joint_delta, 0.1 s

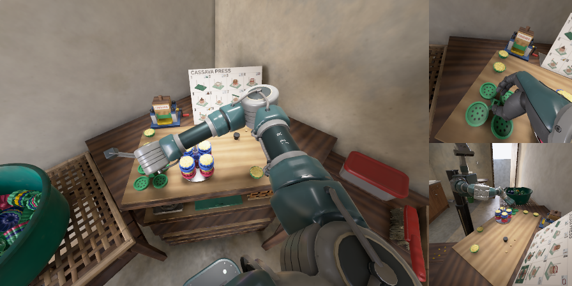R joints 92 29 -106 115 -139 73 -54, 537 38 76, 13 34 -93, 94 -34 0, 29, tips 15 25 124, 23 69 125, 7 69 125, -10 40 66, -21 39 59. Torso joints 682. Base. Head -28 46. Camera 125 -41 554, 61 -33 -72, -47 -88 0

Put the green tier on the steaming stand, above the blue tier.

R496500497498495497501501t500500500m500500500r500500500l500500500 B500500500 E500500
